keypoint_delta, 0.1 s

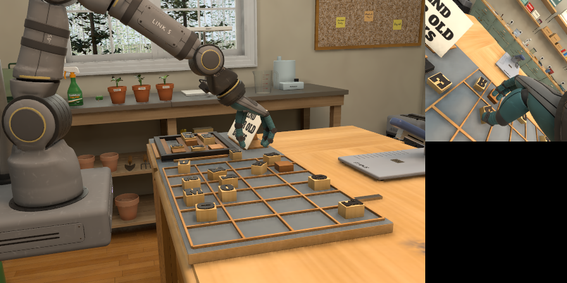R 85 213 864, -1 100 2, 98 0 21, 38, tips 12 14 105, 18 64 105, 3 65 106. Base. Camera 297, -1 23 97, 100 4 0

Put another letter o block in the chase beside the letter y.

R553500442496500496504501499t500500500i500499500m500500500
